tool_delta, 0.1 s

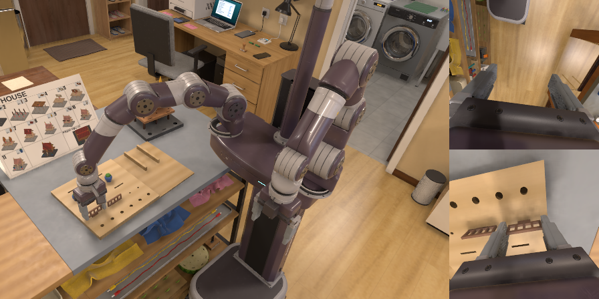R -354 969 800, 1 100 0, -63 0 -78, 59. L 205 715 580, -1 100 0, 73 0 -68, 94. Base. Camera 1013, 7 63 78, 99 -11 0

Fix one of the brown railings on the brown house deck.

R500500485500500499490 L500500500500500500500 B500500500
